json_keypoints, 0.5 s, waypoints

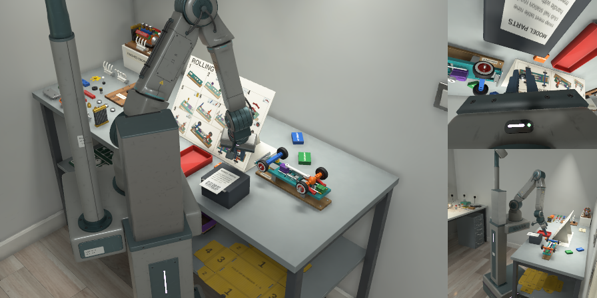R 177 -347 102, 39 -15 -91, 51 85 8, 14. Base. Camera -1190 162 1134, 78 -26 -57, -32 -95 0
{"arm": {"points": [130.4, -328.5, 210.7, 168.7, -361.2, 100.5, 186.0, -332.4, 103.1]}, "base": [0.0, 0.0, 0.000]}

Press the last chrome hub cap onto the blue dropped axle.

{"arm": {"points": [41.9, -325.6, 174.0, 114.0, -370.6, 88.6, 128.5, -360.3, 97.8]}}
